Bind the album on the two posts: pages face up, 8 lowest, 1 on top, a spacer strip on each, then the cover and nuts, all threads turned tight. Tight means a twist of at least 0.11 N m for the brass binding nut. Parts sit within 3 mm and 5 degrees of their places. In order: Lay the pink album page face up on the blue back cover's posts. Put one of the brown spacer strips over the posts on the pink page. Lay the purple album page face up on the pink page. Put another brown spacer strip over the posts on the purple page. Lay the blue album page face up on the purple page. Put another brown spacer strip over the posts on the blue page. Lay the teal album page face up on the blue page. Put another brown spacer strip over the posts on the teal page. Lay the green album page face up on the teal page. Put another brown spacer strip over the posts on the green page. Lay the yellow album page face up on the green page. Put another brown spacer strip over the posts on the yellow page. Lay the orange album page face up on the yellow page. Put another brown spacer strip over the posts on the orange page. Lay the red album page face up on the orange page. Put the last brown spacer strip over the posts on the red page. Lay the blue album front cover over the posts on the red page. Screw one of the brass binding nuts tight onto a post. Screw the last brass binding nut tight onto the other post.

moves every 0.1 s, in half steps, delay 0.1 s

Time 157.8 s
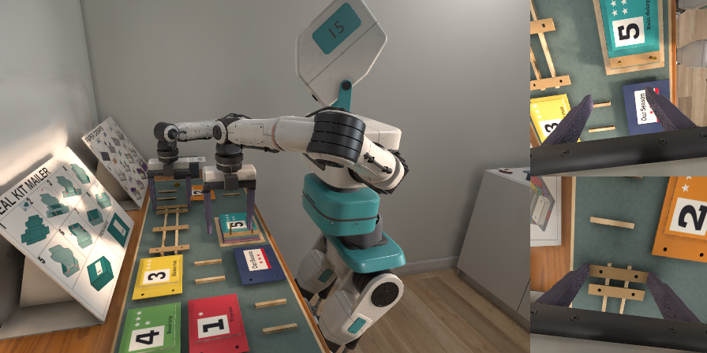C520 R422623497500600500597500524105e472560552 L478607430500600501597500524095e532530378

L450500377
L450502379
L452508379
L450514379
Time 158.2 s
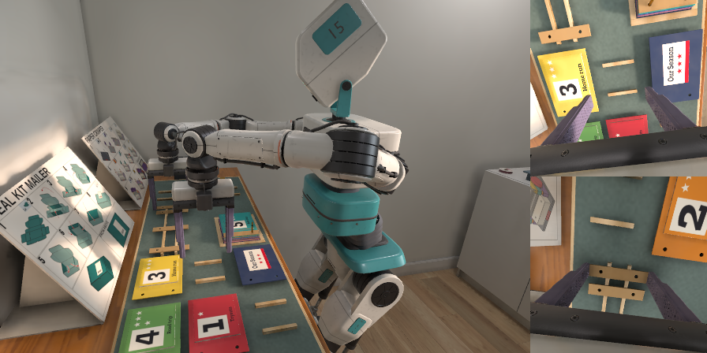C520 R422623497500600500597500524105e472561552 L467607403500600501597499524095e536535372

L450520379
L449524383
L454522394
L461518413
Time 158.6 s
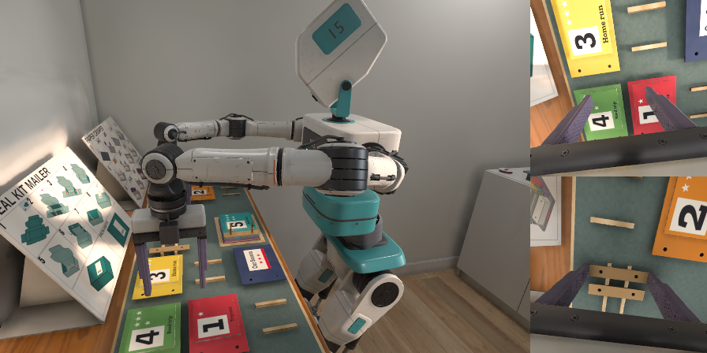C520 R422623497500600500597500524105e472561552 L458610380501600501597499525095e531541373

L472510443
L484504473
L491502491
hold
